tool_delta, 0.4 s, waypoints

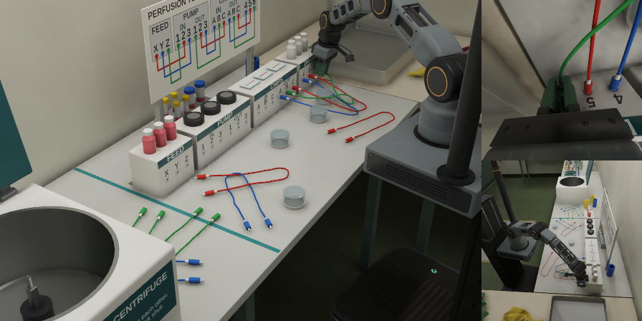R 271 848 1972, -15 99 9, -56 -1 -83, 11. Base. Camera 903, -1 53 85, 100 2 0

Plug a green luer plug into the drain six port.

R489501502501497500489
